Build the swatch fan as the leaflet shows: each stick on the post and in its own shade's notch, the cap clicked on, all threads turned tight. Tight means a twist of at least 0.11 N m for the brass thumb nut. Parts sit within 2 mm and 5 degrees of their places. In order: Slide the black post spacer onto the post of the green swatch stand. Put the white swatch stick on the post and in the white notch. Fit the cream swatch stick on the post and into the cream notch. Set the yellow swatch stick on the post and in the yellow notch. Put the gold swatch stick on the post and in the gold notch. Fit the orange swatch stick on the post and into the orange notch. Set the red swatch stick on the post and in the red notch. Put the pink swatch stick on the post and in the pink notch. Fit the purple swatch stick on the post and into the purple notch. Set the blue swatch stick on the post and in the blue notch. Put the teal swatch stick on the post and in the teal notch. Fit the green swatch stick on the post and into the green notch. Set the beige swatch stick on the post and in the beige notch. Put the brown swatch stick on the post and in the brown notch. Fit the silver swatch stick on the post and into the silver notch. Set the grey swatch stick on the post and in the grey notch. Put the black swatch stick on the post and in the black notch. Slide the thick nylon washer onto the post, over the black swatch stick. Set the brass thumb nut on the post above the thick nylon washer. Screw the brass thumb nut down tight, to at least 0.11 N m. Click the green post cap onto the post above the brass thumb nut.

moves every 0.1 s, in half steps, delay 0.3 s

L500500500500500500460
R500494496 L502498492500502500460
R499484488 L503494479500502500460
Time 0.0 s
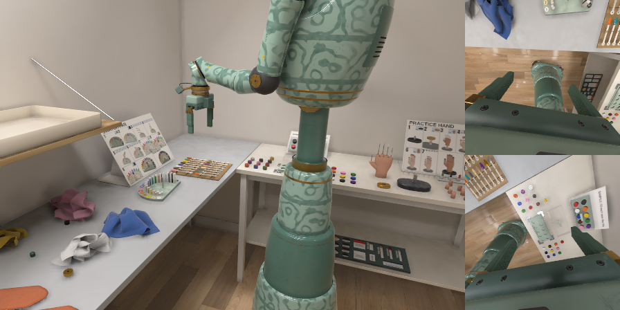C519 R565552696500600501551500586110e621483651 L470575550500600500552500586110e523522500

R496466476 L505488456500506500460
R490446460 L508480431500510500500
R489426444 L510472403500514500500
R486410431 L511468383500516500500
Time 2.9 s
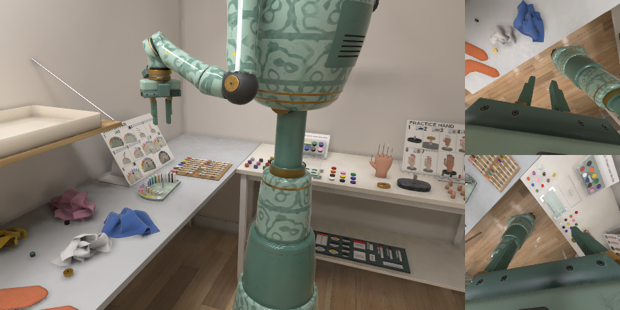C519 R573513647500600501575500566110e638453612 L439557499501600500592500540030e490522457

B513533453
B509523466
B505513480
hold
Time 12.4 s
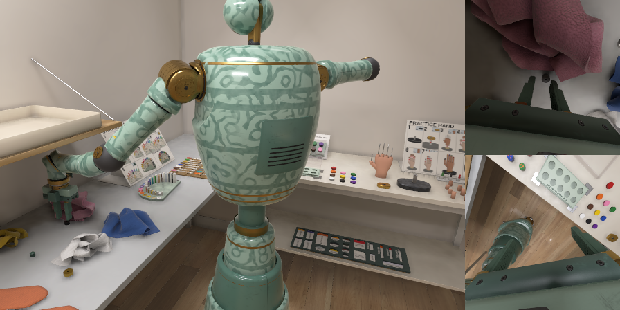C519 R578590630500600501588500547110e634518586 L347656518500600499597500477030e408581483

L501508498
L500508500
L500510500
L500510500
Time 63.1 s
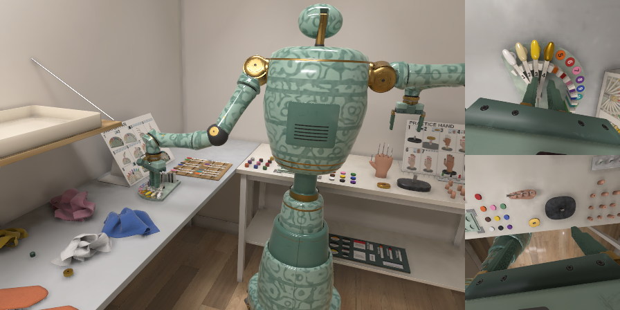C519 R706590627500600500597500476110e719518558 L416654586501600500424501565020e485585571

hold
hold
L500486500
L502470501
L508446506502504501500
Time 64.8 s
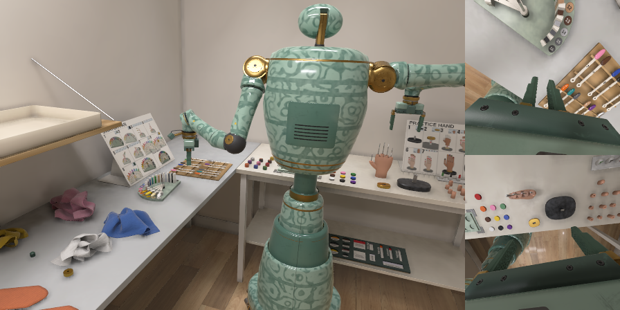C519 R706590627500600500597500476110e719518558 L455637620499600500495500600020e504593568

L548564543501528498500
L524554520501514498500
L508536506
L500518500
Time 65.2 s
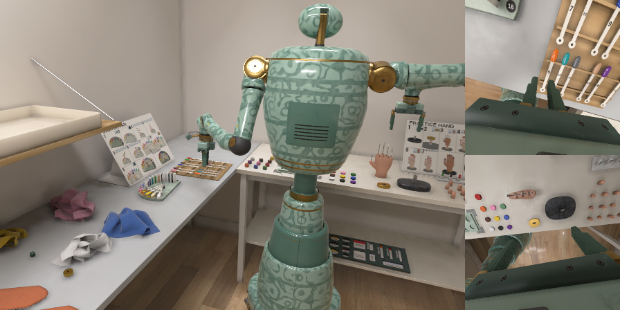C519 R706590627500600500597500476110e719518558 L472649634500600499528501596020e509596573

L500506500
hold
hold
hold
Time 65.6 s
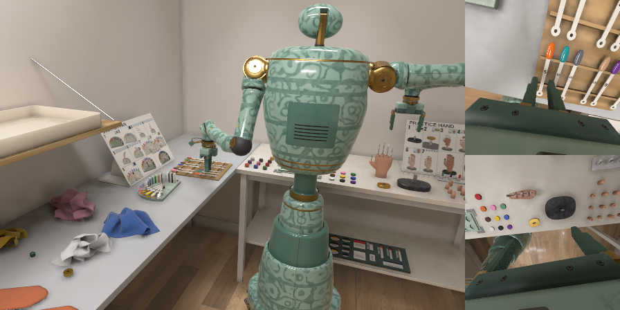C519 R706590627500600500597500476110e719518558 L472652635500600500529500596020e509596573

L500500500
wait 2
L502512501500502500500
L501524503
L501530503
L499526502
L500516500
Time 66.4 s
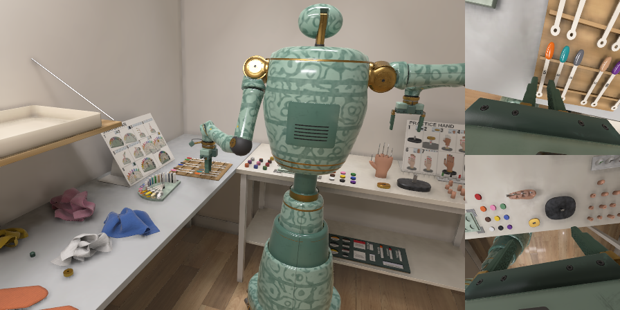C519 R706590627500600500597500476110e719518558 L472655635500600500530500596020e509596573

L500506500500500500486
hold
L497498501
hold
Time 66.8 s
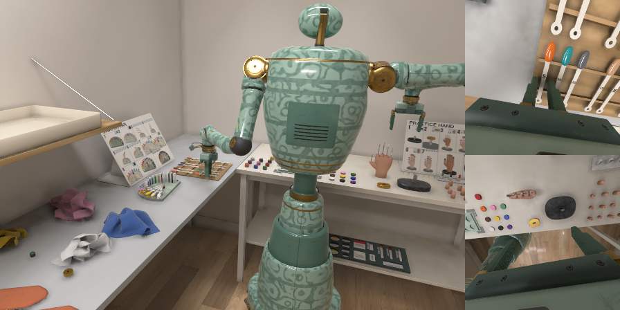C519 R706590627500600500597500476110e719518558 L472658635500600500530500596015e509596574

hold
L500500500
hold
hold
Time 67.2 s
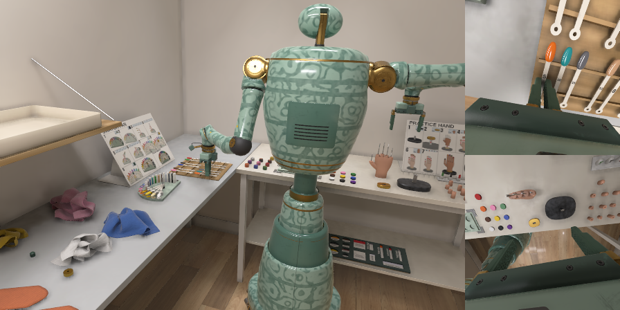C519 R706590627500600500597500476110e719518558 L472658635500600500530500596007e509596574

hold
L500488500
L501472498
L495448496500498500500
L489426490500494500500
L469418477500486500500
L448424460500476500500
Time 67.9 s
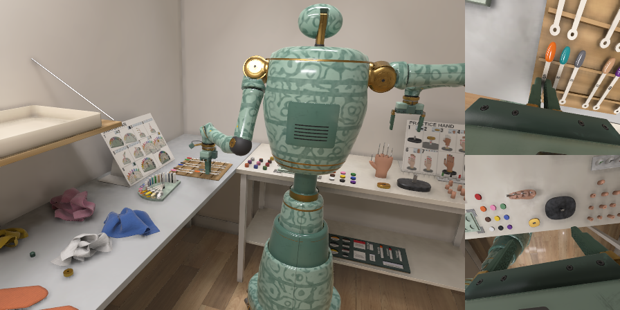C519 R706590627500600500597500476110e719518558 L472653635500600500529500596007e509596573

L423446444500466500500
L406468431500458500500
L398488425500452500500e465486490
L395496424500450500500e462486495
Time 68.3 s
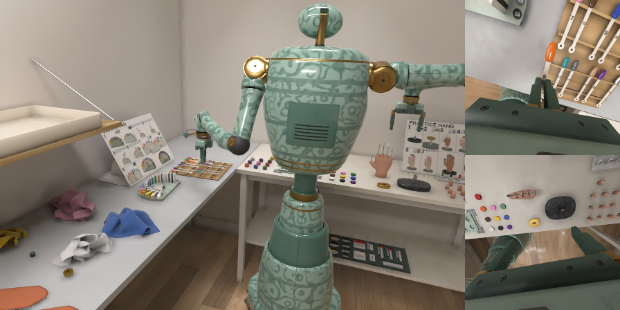C519 R706590627500600500597500476110e719518558 L461638628500600500513500599007e505594571

L395498424500452500500e459484498
L395498424500452500500
L396500424499452502500
L401502429499456502500
